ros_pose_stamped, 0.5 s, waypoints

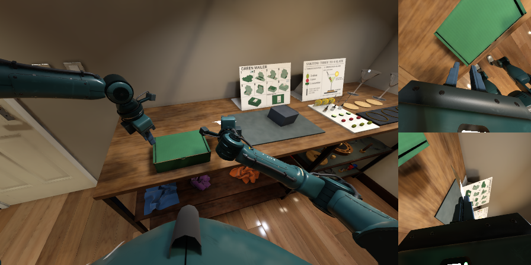R 551 -157 186, 92 -24 -31, 34 7 94, 0. L 480 155 182, 12 -12 -99, -72 -69 0, 26. Base. Camera 113 -6 530, 75 -5 -66, -7 -100 0
right_pose: {position: {x: 0.5512, y: -0.1570, z: 0.1861}, orientation: {x: 0.602, y: 0.542, z: 0.323, w: 0.489}}
right_gripper: {position: 0.0001}
left_pose: {position: {x: 0.4804, y: 0.1553, z: 0.1820}, orientation: {x: 0.917, y: -0.390, z: 0.077, w: 0.031}}
left_gripper: {position: 0.0258}
base: {forward: 0.0000, left: 0.0000, turn_left: 0.000}

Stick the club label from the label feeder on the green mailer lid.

right_pose: {position: {x: 0.5430, y: -0.1164, z: 0.1776}, orientation: {x: 0.603, y: 0.534, z: 0.329, w: 0.493}}
right_gripper: {position: 0.0000}
left_pose: {position: {x: 0.5003, y: 0.1441, z: 0.1726}, orientation: {x: 0.895, y: -0.441, z: 0.063, w: 0.026}}
left_gripper: {position: 0.0000}
